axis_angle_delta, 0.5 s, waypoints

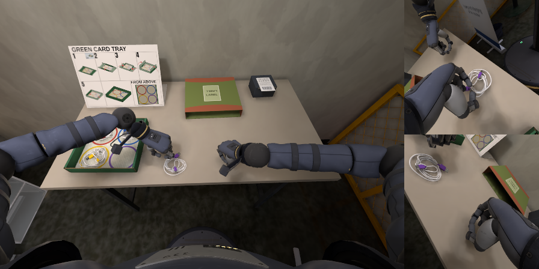R 437 -92 838, 0 0 -100, 85 52 0, 0, tips 18 39 106, 19 51 107, 6 44 68, -10 41 60, -22 40 55. L 445 159 853, 0 1 -100, 23 97 0, 4, tips 18 -33 107, 18 -61 108, 7 -43 74, -10 -40 66, -21 -39 60. Base. Head 0 54. Camera 123 0 1461, 58 0 -81, 0 -100 0

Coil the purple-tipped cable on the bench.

right position: 0.0 0.0 0.0; rotation: 0.03 -0.97 0.26 0.1; thumb: 0.1 0.1 -0.1; index: 0.1 -0.1 -0.1; middle: 0.0 0.0 0.0; ring: 0.0 0.0 0.0; little: 0.0 0.0 0.0
left position: -0.3 0.9 0.3; rotation: 0.00 0.00 1.00 41.1; thumb: 0.0 -0.1 -0.1; index: 0.0 0.1 0.0; middle: 0.0 0.0 0.0; ring: 0.0 0.0 0.0; little: 0.0 0.0 0.0
base: 0.0 0.0 0.0
